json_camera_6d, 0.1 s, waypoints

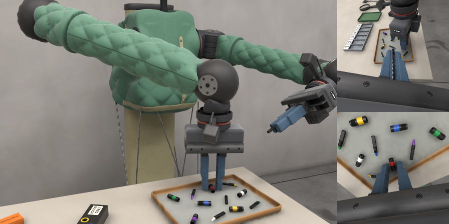R 89 146 649, 0 97 24, -100 1 -3, 17. L 228 28 651, -79 51 -33, -31 12 94, 4. Camera 311, 0 -97 -23
{"right": {"position": [0.089, 0.146, 0.649], "rotation": [0.028, 0.237, -0.971, -1.000, 0.009, -0.026], "gripper": 0.017}, "left": {"position": [0.228, 0.028, 0.651], "rotation": [-0.523, -0.850, -0.066, -0.312, 0.119, 0.943], "gripper": 0.004}}

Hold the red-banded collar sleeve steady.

{"right": {"position": [0.089, 0.145, 0.648], "rotation": [0.051, 0.236, -0.970, -0.999, 0.015, -0.049], "gripper": 0.017}, "left": {"position": [0.226, 0.028, 0.650], "rotation": [-0.526, -0.849, -0.057, -0.308, 0.128, 0.943], "gripper": 0.000}}
